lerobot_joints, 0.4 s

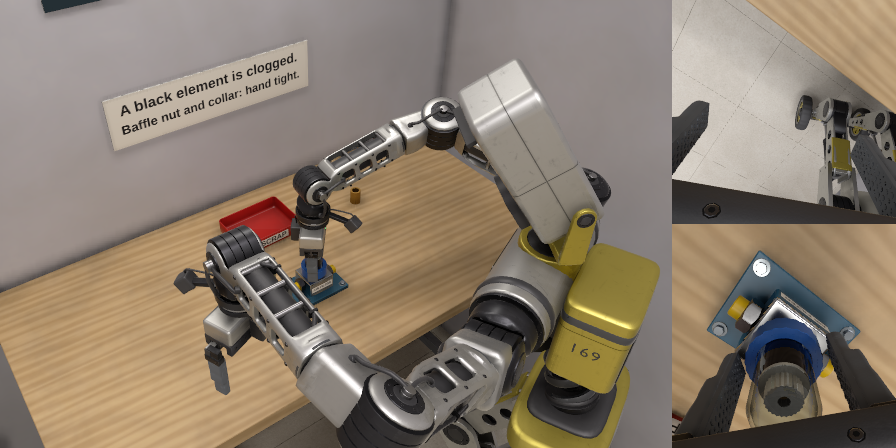R joints 103 4 -111 71 -70 76 33, 491 13 70, 0 0 -100, -48 88 0, 64. L joints -5 118 21 104 121 -96 22, 354 391 255, 0 0 -100, 0 -100 0, 110. Torso joints 367. Base. Camera -87 854 1047, 40 -65 -65, -85 -53 1
{"right_j1.pos": 103.2, "right_j2.pos": 4.3, "right_j3.pos": -111.1, "right_j4.pos": 70.9, "right_j5.pos": -70.4, "right_j6.pos": 76.0, "right_j7.pos": 33.3, "right_grip.pos": 58, "left_j1.pos": -5.4, "left_j2.pos": 118.1, "left_j3.pos": 20.6, "left_j4.pos": 103.8, "left_j5.pos": 120.7, "left_j6.pos": -95.9, "left_j7.pos": 21.9, "left_grip.pos": 100, "t1.pos": 366.6, "forward.pos": 0.0, "left.pos": 0.0, "turn_left.pos": 0.0}

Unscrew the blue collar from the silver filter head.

{"right_j1.pos": 105.8, "right_j2.pos": 3.3, "right_j3.pos": -115.3, "right_j4.pos": 71.1, "right_j5.pos": -66.2, "right_j6.pos": 73.0, "right_j7.pos": 88.1, "right_grip.pos": 58, "left_j1.pos": -5.4, "left_j2.pos": 118.1, "left_j3.pos": 20.6, "left_j4.pos": 103.8, "left_j5.pos": 120.7, "left_j6.pos": -95.9, "left_j7.pos": 21.9, "left_grip.pos": 100, "t1.pos": 366.6, "forward.pos": 0.1, "left.pos": 0.0, "turn_left.pos": 0.0}
